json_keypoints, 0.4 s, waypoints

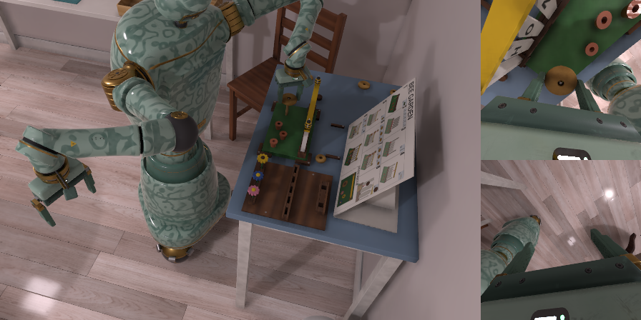R 242 -566 227, 0 0 -100, 0 -100 0, 110. L 382 234 95, -2 1 -100, -63 -78 0, 59. Base. Camera 877 -776 1038, -37 54 -76, 81 59 3
{"right": {"points": [241.7, -565.7, 347.2, 241.6, -500.5, 227.2, 241.6, -630.5, 227.1]}, "left": {"points": [384.0, 232.6, 215.2, 357.3, 203.3, 95.3, 406.7, 264.6, 95.1]}, "base": [0.0, 0.0, 0.000]}

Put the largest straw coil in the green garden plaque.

{"right": {"points": [241.7, -565.6, 347.2, 241.6, -500.5, 227.2, 241.6, -630.5, 227.1]}, "left": {"points": [383.9, 233.4, 198.1, 360.4, 207.7, 78.2, 403.6, 261.3, 78.1]}, "base": [-0.1, 0.0, 0.000]}
